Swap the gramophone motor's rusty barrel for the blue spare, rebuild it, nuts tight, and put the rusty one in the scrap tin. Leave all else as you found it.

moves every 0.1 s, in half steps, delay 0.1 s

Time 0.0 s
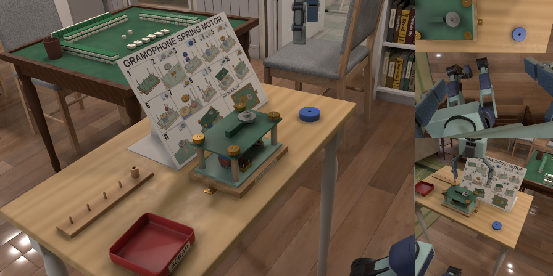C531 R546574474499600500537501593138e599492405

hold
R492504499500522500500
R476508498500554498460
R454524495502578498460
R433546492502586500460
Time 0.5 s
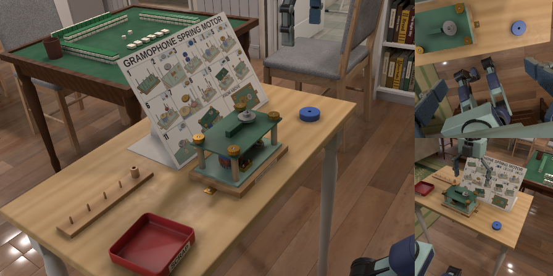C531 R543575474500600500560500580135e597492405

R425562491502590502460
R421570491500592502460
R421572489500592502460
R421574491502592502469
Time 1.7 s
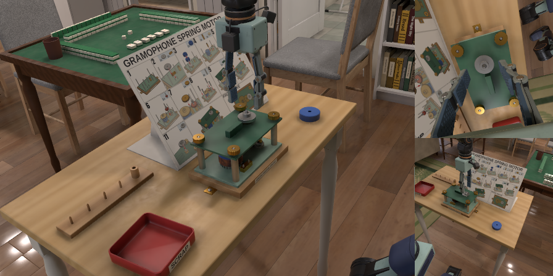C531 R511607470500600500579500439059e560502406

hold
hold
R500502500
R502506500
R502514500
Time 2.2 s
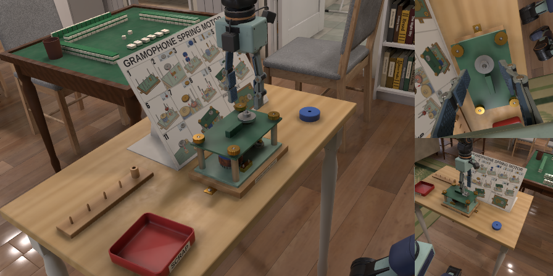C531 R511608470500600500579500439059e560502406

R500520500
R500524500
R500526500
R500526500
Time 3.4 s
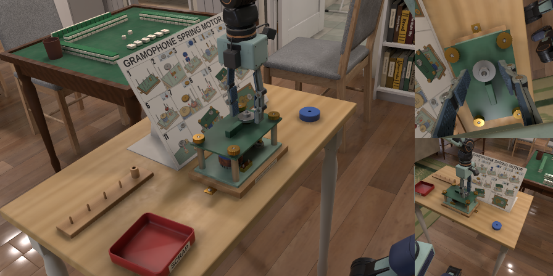C531 R511617470500600500579500439054e556505407

hold
hold
hold
hold
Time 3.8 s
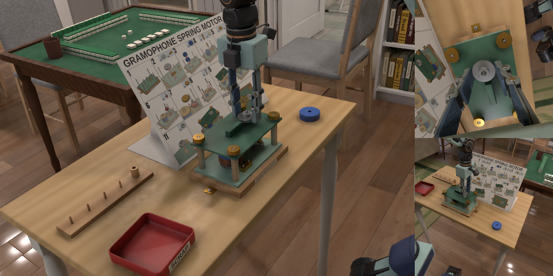C531 R511617470500600500579500439043e556505407

hold
R500480500
R500458500
R502448502
R508454503
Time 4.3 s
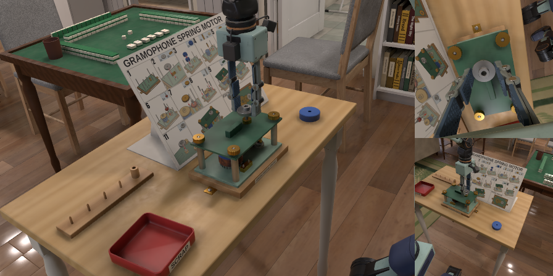C531 R511611470500600501579500439043e558503407

R531474512
R555498520
R580520529
R592534534
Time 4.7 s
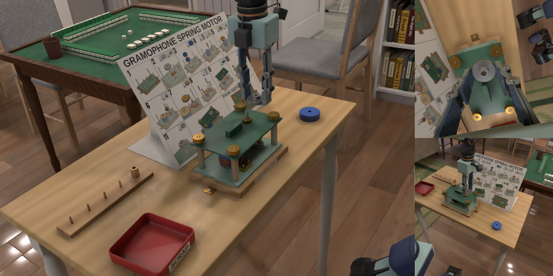C531 R520608473500600501579500439043e564501407

R594548534
R586558532
R578572529500500498500
R568582524
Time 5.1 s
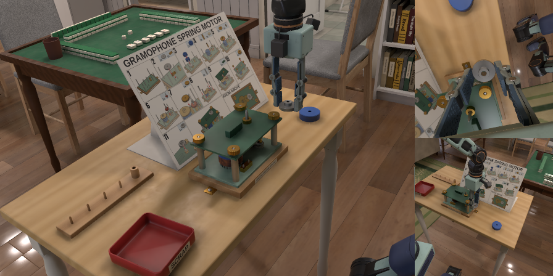C531 R539619481499600500579500439043e567500412

R551590519
R535590512
R520576507
R508552501
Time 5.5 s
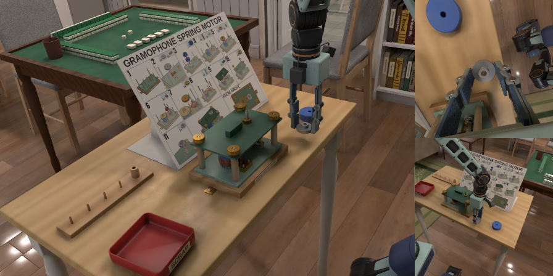C531 R549639484500600500579499439043e561505423

R502528500
R500514500
hold
hold
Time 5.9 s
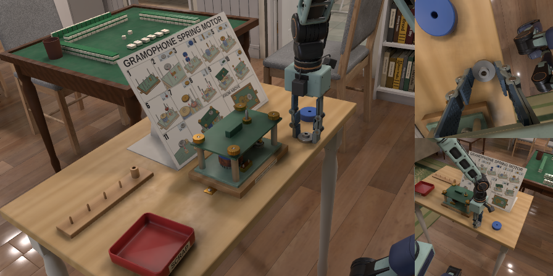C531 R550644484500600500579500439043e558509427

R500500500
hold
hold
hold
R500500500500500500517
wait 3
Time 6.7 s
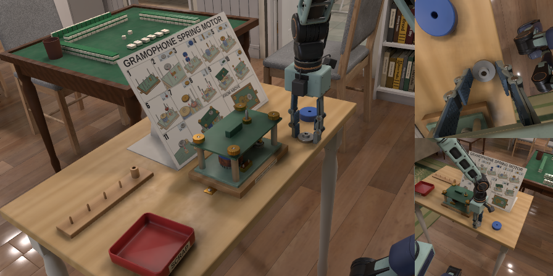C531 R550644484500600500579500439053e558509427

hold
hold
R500480500
R498460500
R501452508
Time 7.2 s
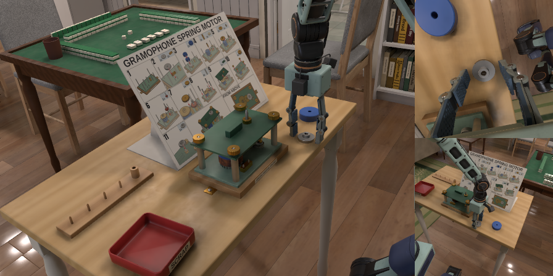C531 R550643484500600500579500439060e559508426

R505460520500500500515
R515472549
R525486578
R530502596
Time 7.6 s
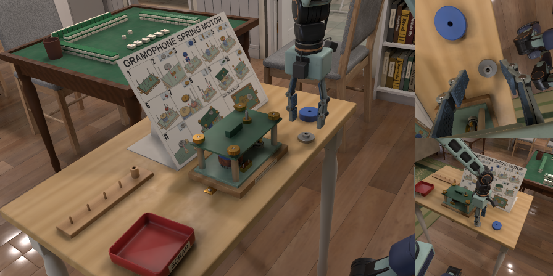C531 R551634490500600501579501439070e562506425

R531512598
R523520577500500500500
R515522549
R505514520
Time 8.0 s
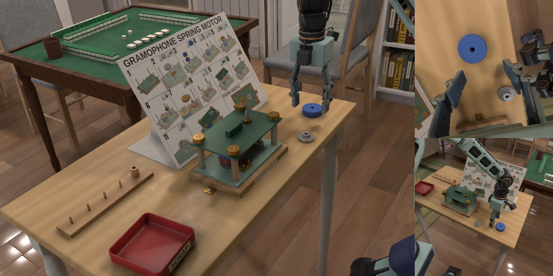C531 R557636509500600500579500439075e560514439

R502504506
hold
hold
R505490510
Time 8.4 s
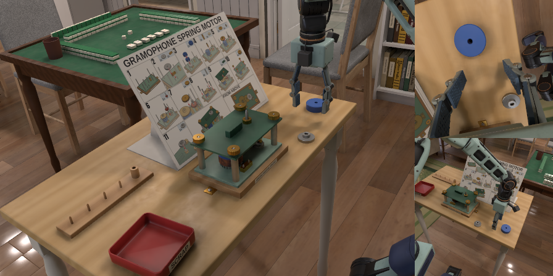C531 R558638512500600500579500439075e559515442

R511482521
R523486545
R532498560
R527512550
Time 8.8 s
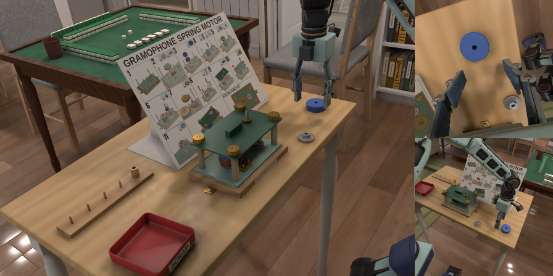C531 R560635517500600500579500439075e560516444

R516518531
R505512514
R502504504
hold
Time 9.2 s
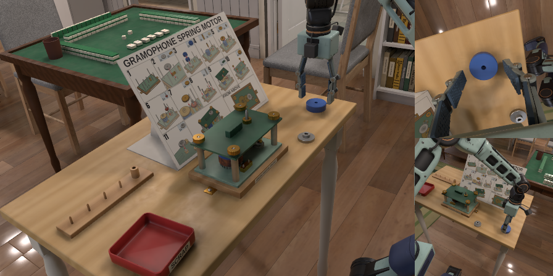C531 R564638525500600500579500439075e561521451

hold
hold
R500504500
R500506500
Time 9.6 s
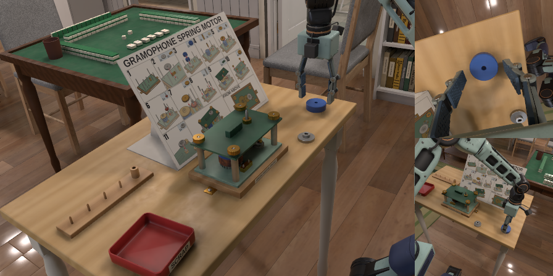C531 R565638525500600500579500439075e561521450

R500508500
R500510500
R500510500
R500510500
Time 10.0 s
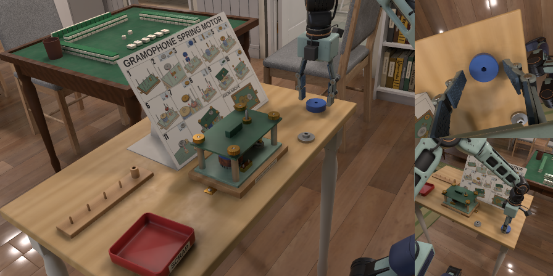C531 R564640525500600500579500439075e561521451

R500510500
R500510500
R500506500
hold
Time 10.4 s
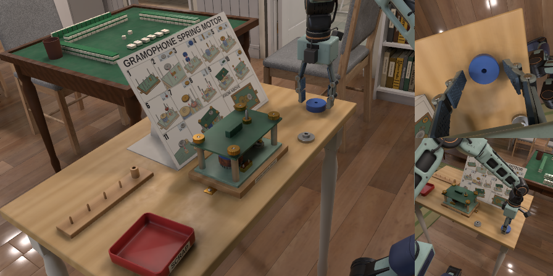C531 R564642525500600500579500439075e561522452

hold
R502500500500500500475
hold
R500500500
hold
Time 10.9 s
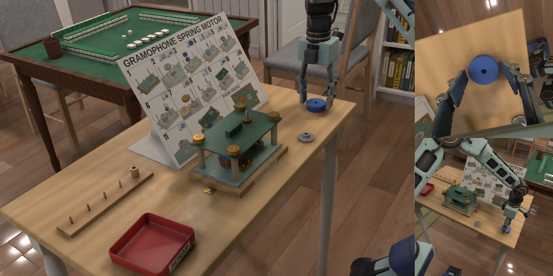C531 R565642525500600500579500439063e561522452

hold
hold
R500500500500500500493
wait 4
R502488500
R508476499
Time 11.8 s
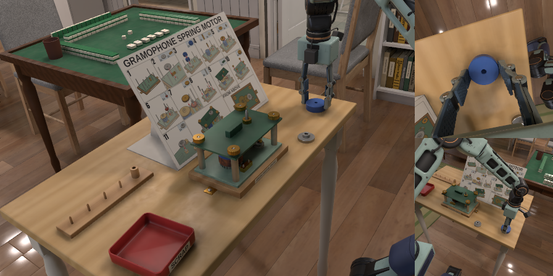C531 R565642525500600500579500439057e561522452

R532474500
R556480500
R568496499
R560510498
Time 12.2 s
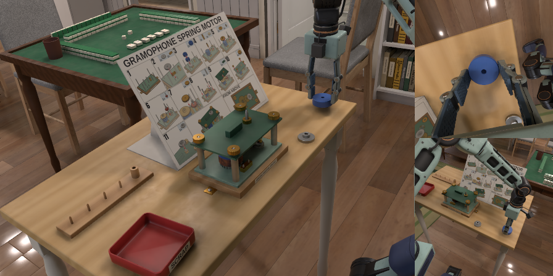C531 R571637525500600500579501439057e564519451

R536518500
R514518499
R502516500500500498500
R500510500
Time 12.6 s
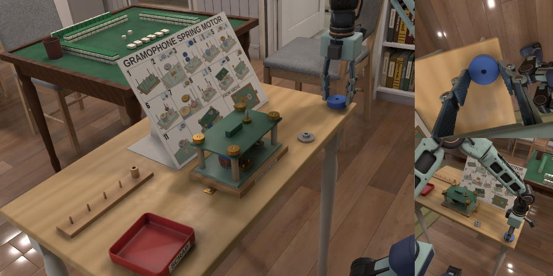C531 R580641525500600500579501439057e568520454

hold
hold
R500498500
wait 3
R500500500500500500518
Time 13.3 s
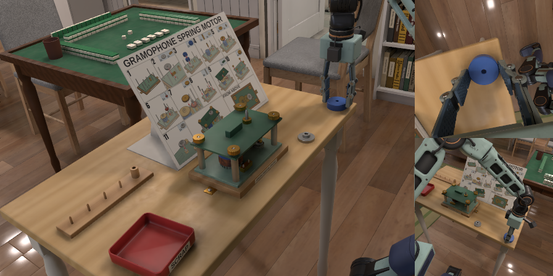C531 R580642525500600500579500439057e567520454

hold
hold
hold
hold
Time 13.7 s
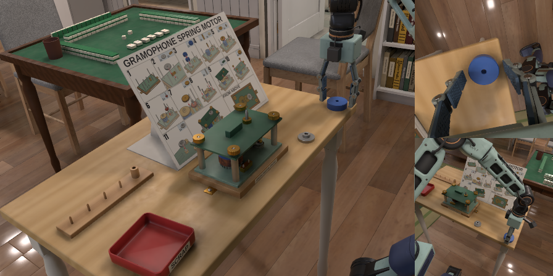C531 R580642525500600500579500439075e567520454

hold
R500482500500502500500
R496462496500508500467
R481446481500524500500
R464440464500542500500
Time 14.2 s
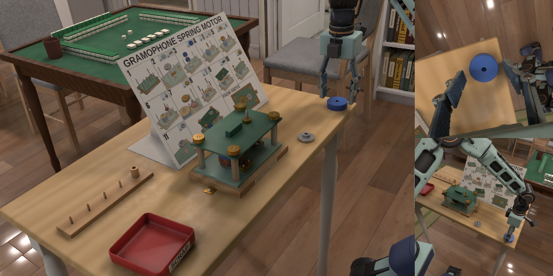C531 R580638524500600500578500437073e568519452

R446442447500550500500
R436450436500552500500
R427458429500552500500
R425464425500552500500
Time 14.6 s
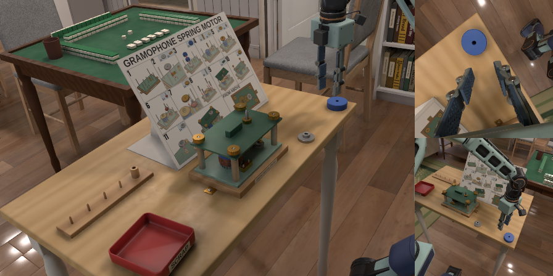C531 R569626514500600501552501414042e563511438

R425468425500552500500
R425472425500552500500
R425476425498550500500
R423478425498550502500
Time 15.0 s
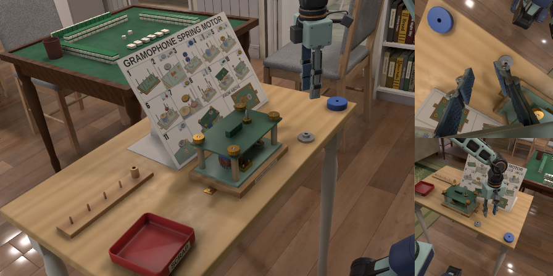C531 R553618497500600501515501401042e560505420

R425480425500552502500
R425482425500552500500
R429488431498552500500
R438496442498550500500
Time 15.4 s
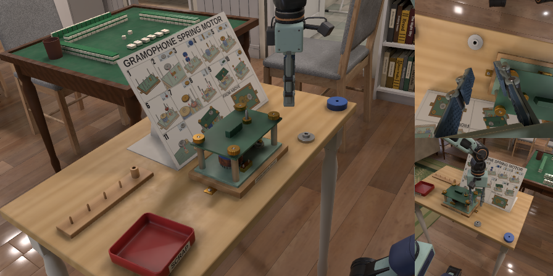C531 R536614480500600501477501403042e559503405

R461504461500540502500
R483508481500526502500
R496506496498514500500
hold
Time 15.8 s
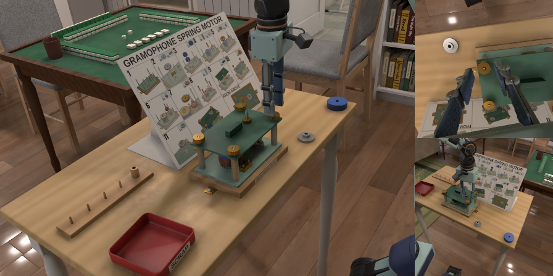C531 R528614471500600501449501414042e556504398

hold
hold
R500504502
R500510502
